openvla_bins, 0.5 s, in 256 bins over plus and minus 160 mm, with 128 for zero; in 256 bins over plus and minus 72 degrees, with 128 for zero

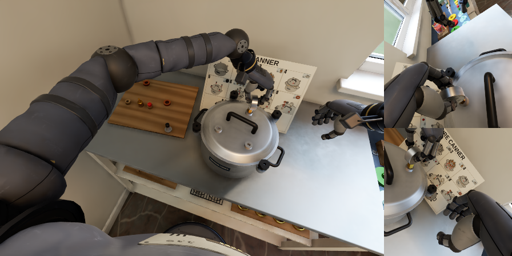R 380 2 539, 0 55 84, -7 -83 55, 34, tips 16 22 124, 21 71 125, 4 72 125, -13 72 121, -28 74 109. L 215 -95 635, 0 54 84, -100 -8 5, 15, tips 15 -32 124, 24 -61 125, 6 -62 125, -10 -40 59, -21 -39 54. Base. Head 12 57. Camera 729, 0 -55 -84

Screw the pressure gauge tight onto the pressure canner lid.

128 128 128 128 128 128 91 128 128 128 128 128 128 128 128 128 128 128 128 128 128 128 128 129 128 128 98 83 0 128 128 128 128 128 128 128 129 128 127 127 126 127 126 125 128 128 128 128 128
